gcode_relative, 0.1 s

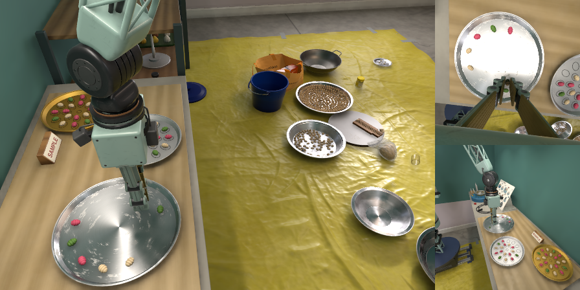R 424 659 70, 0 0 -100, 100 1 0, 14. Camera -53 538 658, 73 -8 -68, -11 -99 0

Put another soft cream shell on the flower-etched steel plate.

G91 G1 X20.7 Y5.3 Z4.6 A-0.5 B0.0 C-2.0 S13.8
